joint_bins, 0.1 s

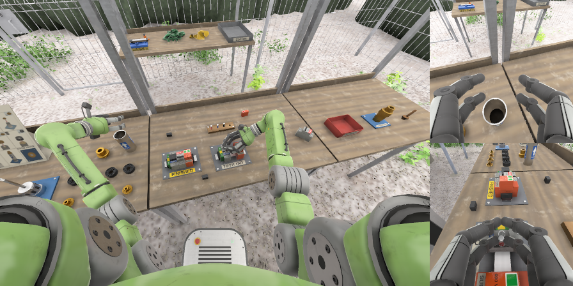R joints 7 7 64 19 105 -137 39, 523 -61 88, -20 80 -57, 97 24 -1, 0, tips 18 -6 146, 18 7 146, -18 10 147, -18 -12 147. L joints 44 -13 75 56 66 -93 75, 587 467 212, 82 -6 -57, -8 -100 -1, 54, tips 18 35 147, 18 -35 146, -18 -35 146, -18 35 147. Torso joints 712. Base. Head 0 54. Camera 106 1 708, 58 0 -81, 0 -100 0

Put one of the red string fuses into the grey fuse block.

128 128 128 128 128 128 128 20 128 124 129 128 132 129 128 132 129 128 124 129 128 128 128 128 128 128 128 109 128 128 128 128 128 128 128 128 128 128 128 128 128 128 128 128 128 128
